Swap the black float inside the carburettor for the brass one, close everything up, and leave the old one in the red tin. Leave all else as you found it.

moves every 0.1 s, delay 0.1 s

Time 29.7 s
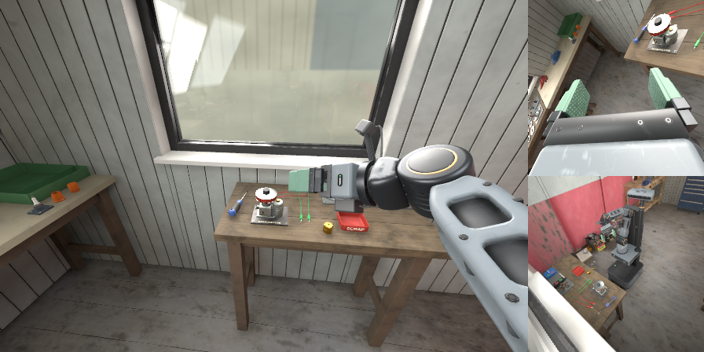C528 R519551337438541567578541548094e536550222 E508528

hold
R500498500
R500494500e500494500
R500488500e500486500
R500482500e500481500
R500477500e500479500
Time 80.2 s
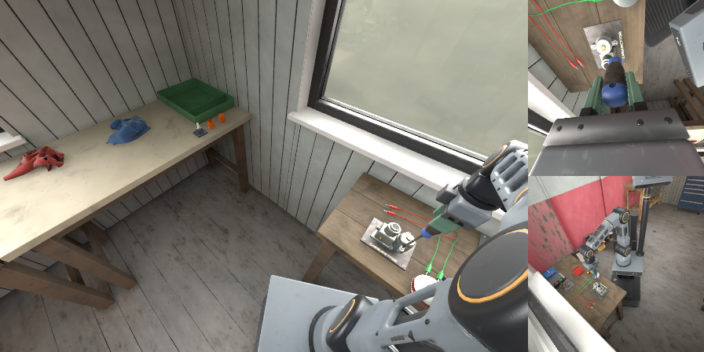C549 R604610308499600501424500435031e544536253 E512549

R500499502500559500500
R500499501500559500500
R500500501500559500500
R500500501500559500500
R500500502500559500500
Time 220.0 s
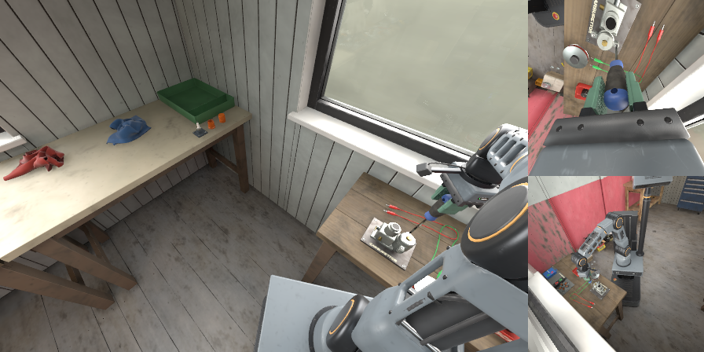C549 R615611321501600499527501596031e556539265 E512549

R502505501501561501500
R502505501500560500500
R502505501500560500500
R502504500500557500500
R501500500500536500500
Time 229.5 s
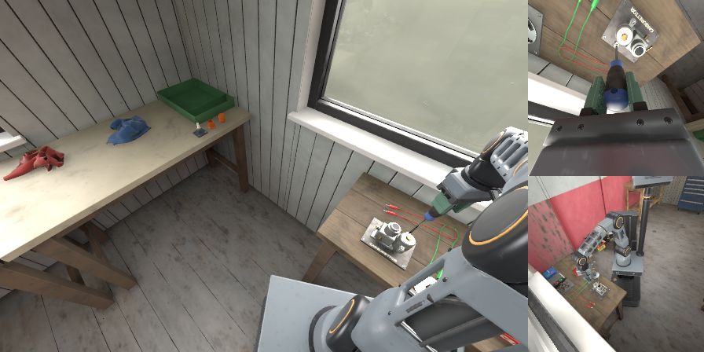C549 R615612320502600500400502504031e555538264 E512549

R498505502500561501500
R498505502500560501500
R499505502501560501500
R499504502501561501500
R500504503501561501500
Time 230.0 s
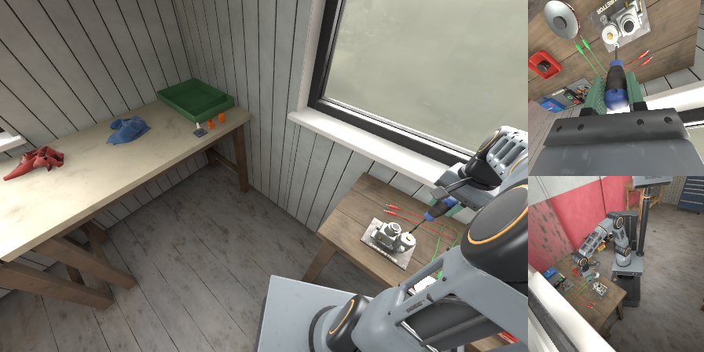C549 R615612321502600499460501592031e555538264 E512549

R500504503501560501500
R501504502501560501500
R501504502501558501500
R501504501501545501500
R500500500500500500500
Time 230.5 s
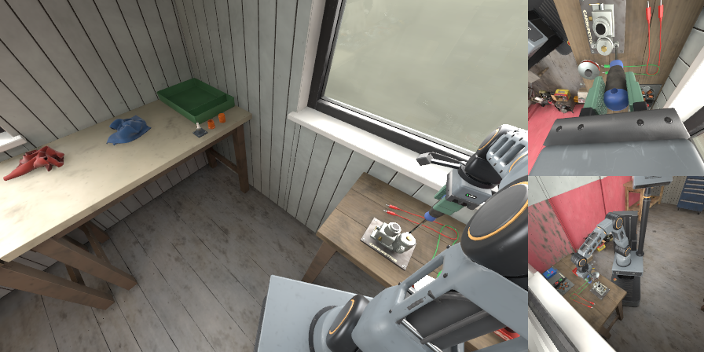C549 R615612322500600499563501577031e556539265 E512549

hold
hold
hold
hold
R500499500
R500493500
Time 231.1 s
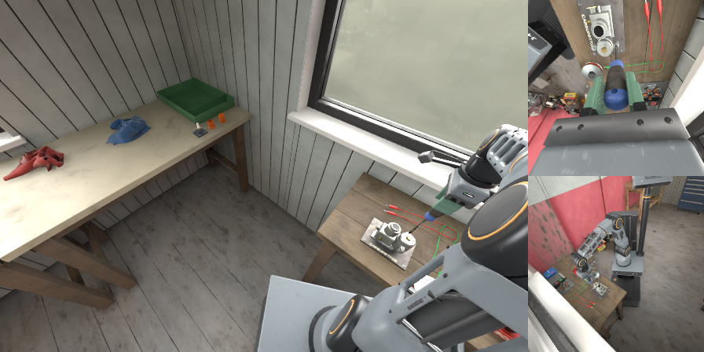C549 R615612322500600499563501578031e556539265 E512549

R500488504500498500500
R497488524500484500500
R494492546500468500500
R494498558500461500500
R494502559500460500500
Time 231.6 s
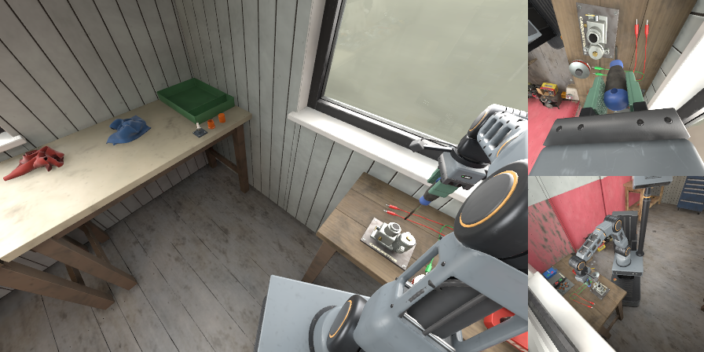C549 R613607335501600498535501594031e559540270 E512549

R493507558500460500500
R493512558501460500500
R494519554501461500500
R496526549501462500500
R497533533501470500500
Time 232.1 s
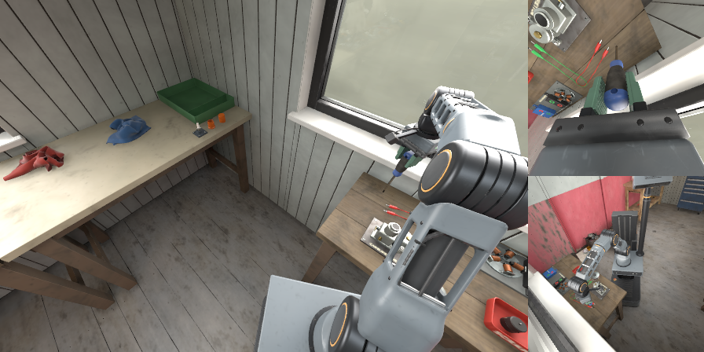C549 R610614366501600499461501592031e566552292 E512549

R499534515501480500500
R500521504500490500500
R500508501
hold
hold
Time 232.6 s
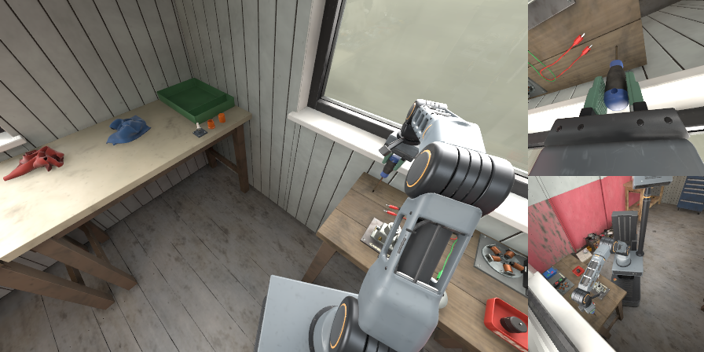C549 R609625373501600499439501579031e569559300 E512549

R502503500501500500508
R500506498501500501500
R489506489
R477504481
R470508476
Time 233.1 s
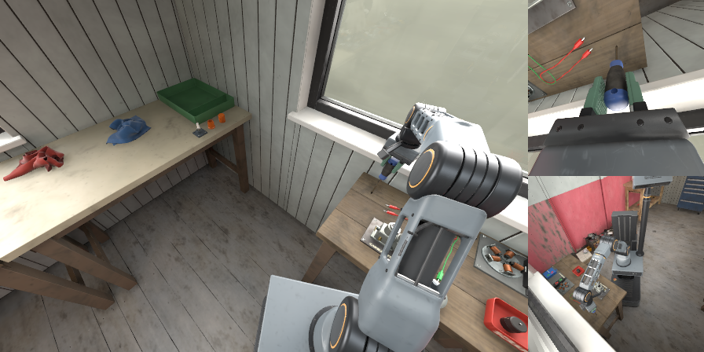C549 R607627370501600501439500579032e567557298 E512549

R470512477
R472516478
R473520478
R474523479
R475523481
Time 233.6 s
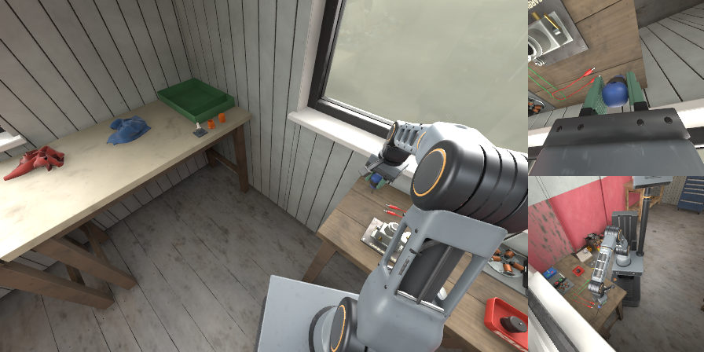C549 R591634358501600501439500579032e559548288 E512549

R477524482
R479527483
R481529485
R483531487
R486533489
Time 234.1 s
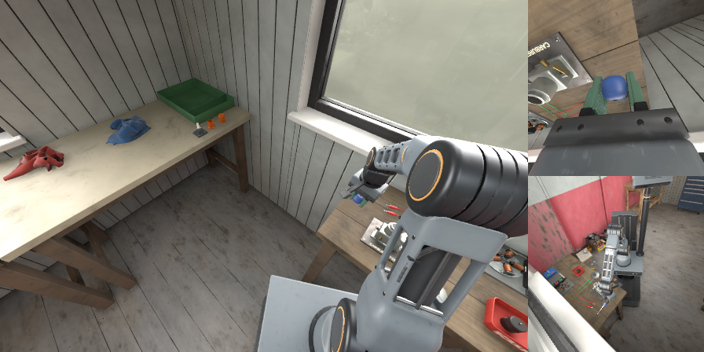C549 R579649349501600501439500579032e555546286 E512549

R489534490
R492531493
R494526495
R496519497
R498511498
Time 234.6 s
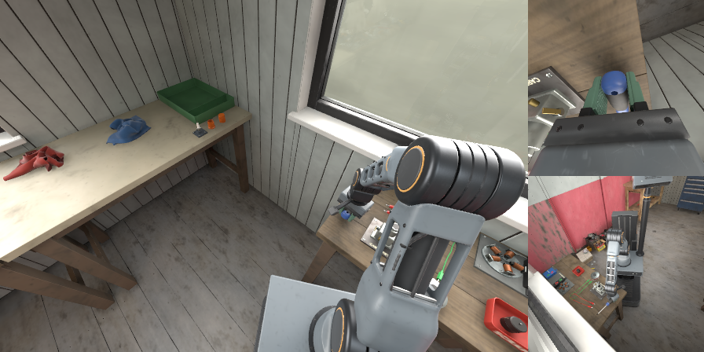C549 R574665345501600500439500579032e556549293 E512549

R499505499
hold
hold
R500500500499500501490
R500500500499500501510
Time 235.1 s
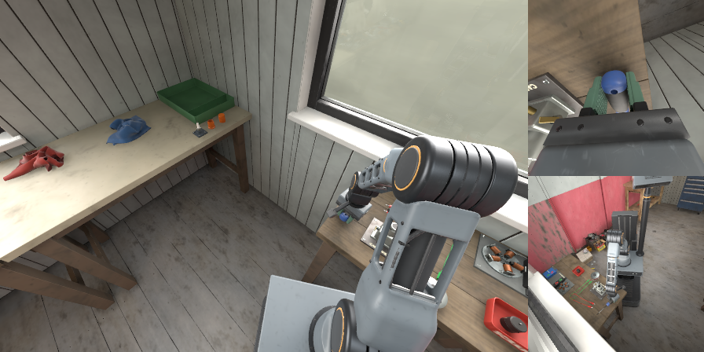C549 R574667345501600501439500579032e556551294 E512549

R500500500500500501509
hold
hold
hold
hold
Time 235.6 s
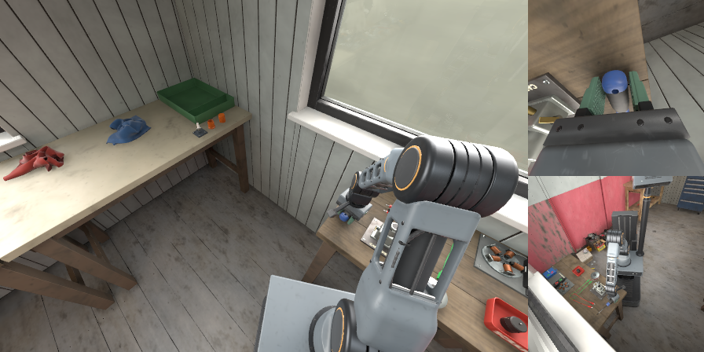C549 R574667345500600501439499579041e557551294 E512549

R500497500
R500486500
R501474499500502500504
R506463492503512502500
R512458483507523505508
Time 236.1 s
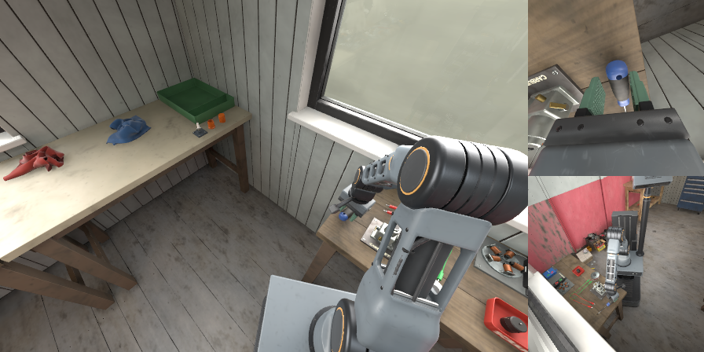C549 R574659344500600501442499582041e555548290 E512549

R520462471508532508500
R527472462507538510511
R531481457506541511500
R531486456505542512503
R531491457505543512500
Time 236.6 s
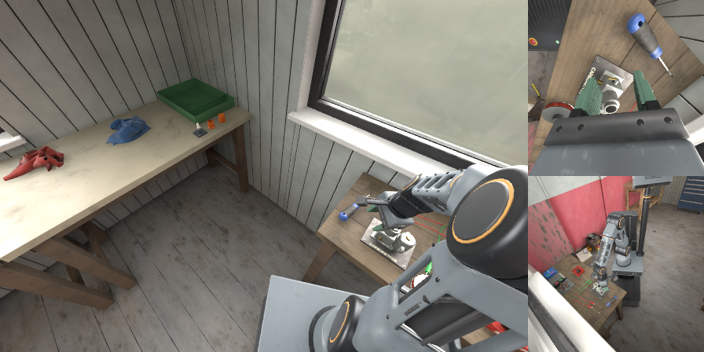C549 R587642325490598519507481598055e553539267 E512549

R532495457505543512500
R532497457505543512500
R532499458506543512500
R531502458506542512500
R531506458507542513503
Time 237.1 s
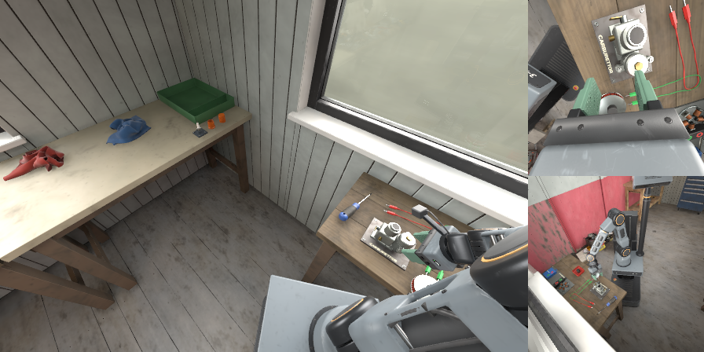C549 R605639302491591540579482559055e552537256 E512549

R531514460507542515500
R528520464506537516500
R517519478504523510500
R506515492501508503500
R500509499
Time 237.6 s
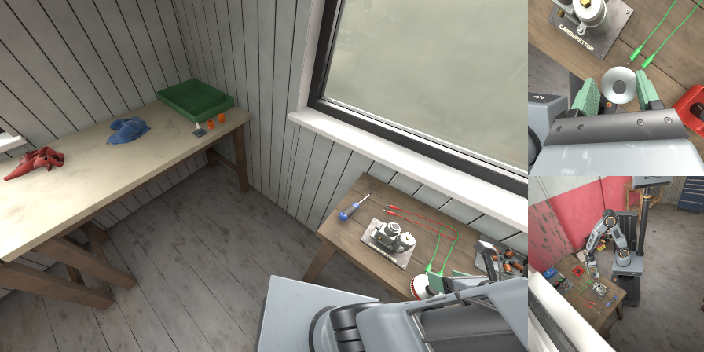C549 R617647285499585553600500502058e563539254 E512549

R500504500
R500502500
hold
hold
hold
R500513500500500500489
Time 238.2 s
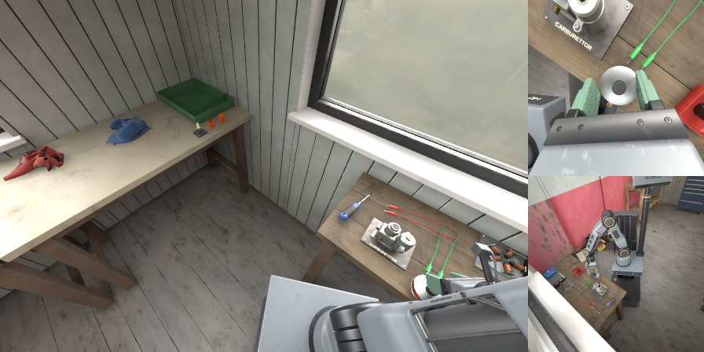C549 R617649285499585552600500502058e565540254 E512549

R499525500
R500525500
R500518499
R500509499
hold
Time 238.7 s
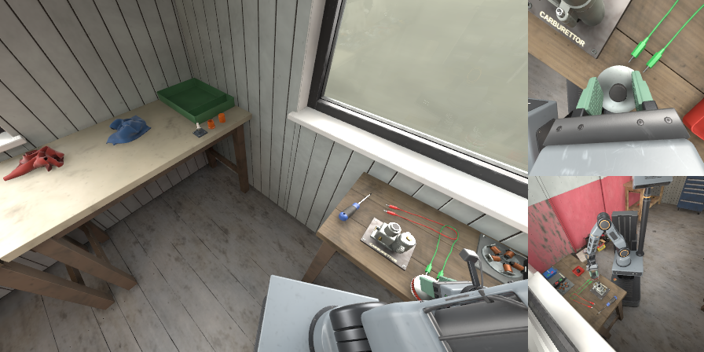C549 R617658285499585553600500502047e574543255 E512549

hold
R500500500500500500460
R500500500500500501460
R500500500500500500462
R500500500500500500500
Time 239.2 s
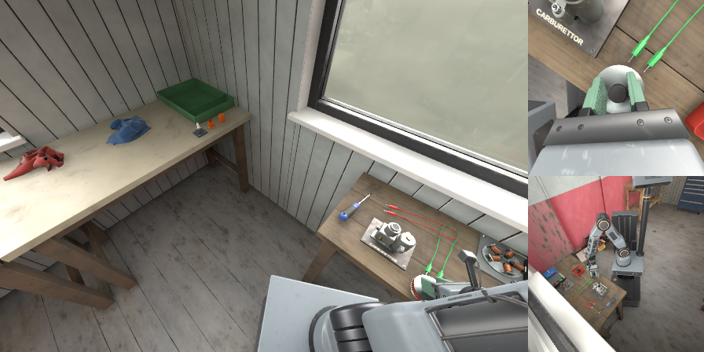C549 R617659285498585553600501502029e575544255 E512549

hold
hold
R499480503
R498460507
R493453516
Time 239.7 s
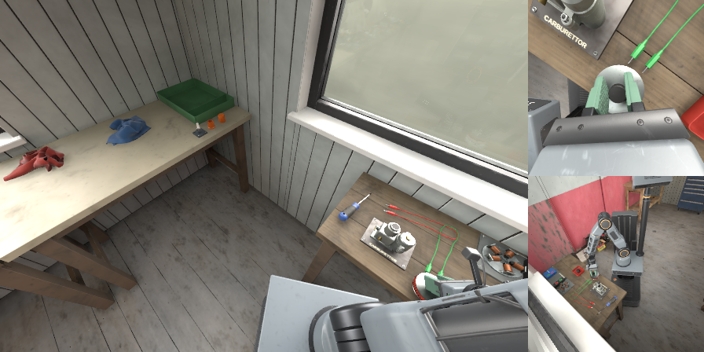C549 R617653286498585552600501502027e571542255 E512549

R490455527500499500500
R486462537
R483469544501499500500
R481478550
R480485552
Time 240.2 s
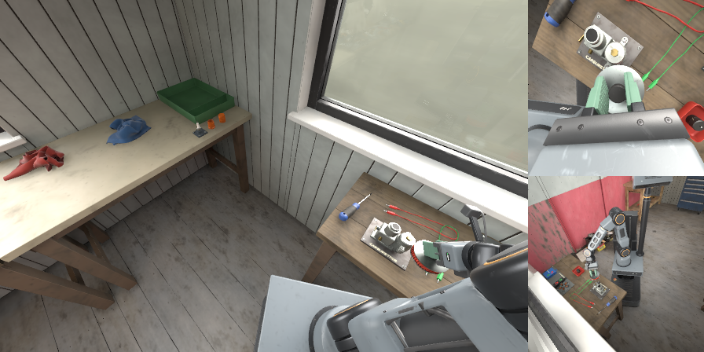C549 R610632304498585552600500503027e550537254 E512549

R480492553501499500500
R481497550
R488504532
R496508510
R500507500
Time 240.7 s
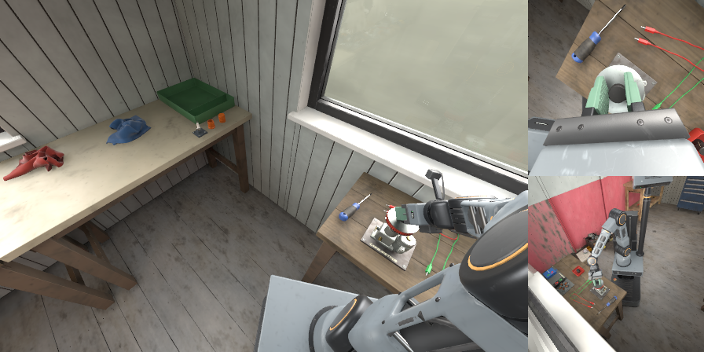C549 R601630327497585552600500505027e549537257 E512549

R500505499
R500503500
hold
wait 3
R500501500
R501502500
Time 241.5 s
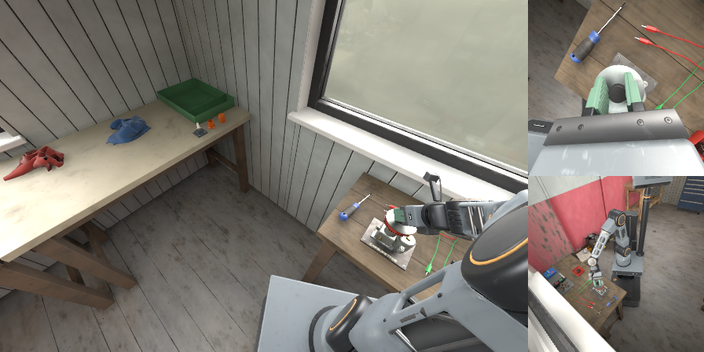C549 R601632327497585553600500504027e551537258 E512549

R501503499
R500504499
R500505500
R500505500
R500505500
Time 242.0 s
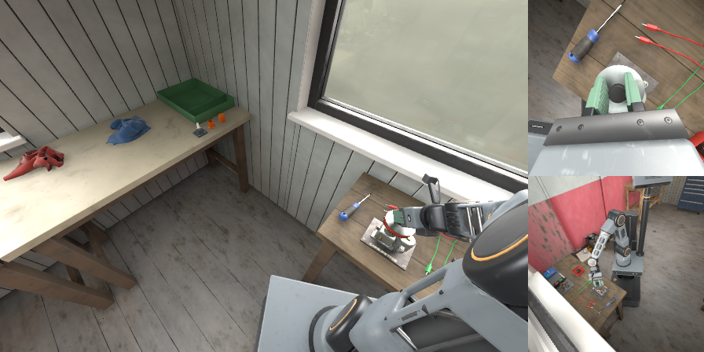C549 R601634327497585553600500504027e552537259 E512549

R500505500
R500505500
R500506500
R500505500
R500507500
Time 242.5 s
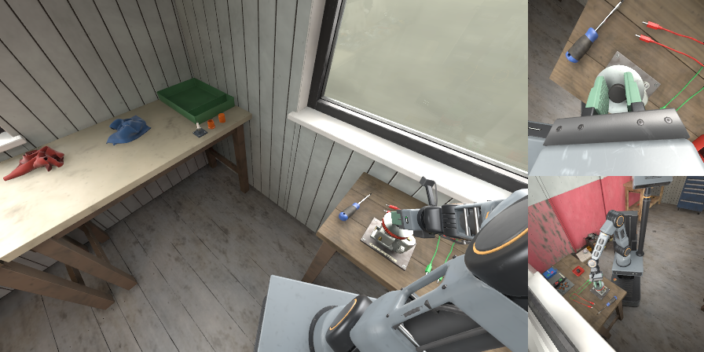C549 R601637327497585553600500504027e554538261 E512549

R500510500
R500512500
R501500501500500500500
R501500500
hold
